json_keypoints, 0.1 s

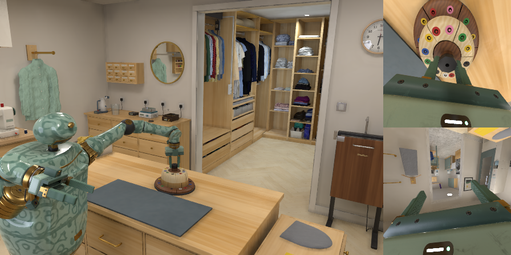R 401 -354 1296, 96 6 -29, -12 97 -21, 110. L 428 667 1001, 1 0 -100, 92 39 0, 38. Base. Camera 829 -1055 1671, -16 96 -23, 99 17 1
{"right": {"points": [286.4, -361.3, 1330.7, 409.0, -417.5, 1309.8, 393.1, -291.4, 1282.3]}, "left": {"points": [427.0, 667.5, 1121.3, 454.4, 678.5, 1001.5, 401.1, 655.9, 1001.2]}, "base": [0.0, 0.0, 0.000]}

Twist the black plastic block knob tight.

{"right": {"points": [286.0, -360.8, 1330.9, 408.6, -417.0, 1310.0, 392.8, -290.9, 1282.4]}, "left": {"points": [425.8, 668.8, 1120.9, 449.6, 668.2, 1000.9, 402.8, 672.2, 1000.8]}}
